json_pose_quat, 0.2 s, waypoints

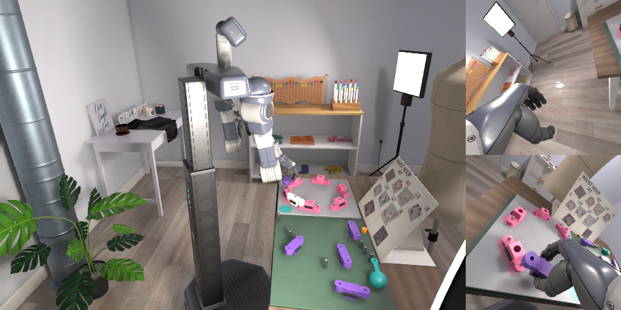R 364 34 89, 0 -1 -100, 72 -69 0, 31, tips 15 23 124, 24 69 126, 6 69 125, -10 42 56, -22 42 51. L 303 472 211, 0 0 -100, -100 -8 0, 49, tips 15 -15 124, 21 -79 125, 4 -79 125, -12 -79 122, -28 -81 109. Base. Camera -400 -1278 849, 31 87 -38, 94 -35 -4
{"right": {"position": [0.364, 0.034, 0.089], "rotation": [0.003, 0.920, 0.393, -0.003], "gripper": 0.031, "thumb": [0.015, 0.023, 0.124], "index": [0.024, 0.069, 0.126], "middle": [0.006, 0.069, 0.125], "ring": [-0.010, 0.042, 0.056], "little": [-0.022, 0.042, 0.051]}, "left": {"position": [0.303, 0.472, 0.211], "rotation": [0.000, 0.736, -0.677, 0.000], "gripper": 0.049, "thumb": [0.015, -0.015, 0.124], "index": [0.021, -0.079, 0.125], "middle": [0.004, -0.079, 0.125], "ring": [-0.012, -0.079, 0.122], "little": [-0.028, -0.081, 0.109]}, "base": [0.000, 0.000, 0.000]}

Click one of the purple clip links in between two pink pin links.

{"right": {"position": [0.363, 0.033, 0.077], "rotation": [-0.003, 0.919, 0.394, -0.002], "gripper": 0.017, "thumb": [0.018, 0.048, 0.116], "index": [0.022, 0.055, 0.122], "middle": [0.006, 0.056, 0.121], "ring": [-0.009, 0.041, 0.057]}, "left": {"position": [0.303, 0.471, 0.212], "rotation": [0.000, 0.735, -0.678, 0.000], "gripper": 0.048, "thumb": [0.015, -0.016, 0.124], "index": [0.021, -0.079, 0.126], "middle": [0.004, -0.077, 0.125], "little": [-0.027, -0.081, 0.109]}, "base": [0.000, 0.000, 0.001]}
